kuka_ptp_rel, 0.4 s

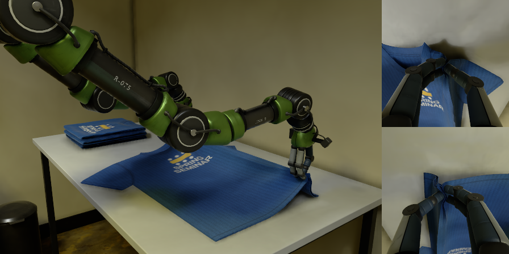R joints 5 44 57 10 -62 164, 779 -267 83, -1 0 -100, -99 -16 1, 0, tips 0 -10 145, 12 5 146, -12 7 146. L joints 15 43 58 15 -64 156, 760 374 84, -1 1 -100, 99 -12 -1, 0, tips 0 5 145, 12 -8 147, -12 -10 146. Torso joints 587. Base. Camera -39 -904 475, 53 81 -24, 83 -55 -1

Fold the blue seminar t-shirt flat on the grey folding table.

R: PTP_REL {A1 -0.01, A2 0.05, A3 0.30, A4 -0.04, A5 -0.34, A6 0.08}
L: PTP_REL {A1 0.04, A2 -0.04, A3 0.46, A4 -0.02, A5 -0.42, A6 0.08}
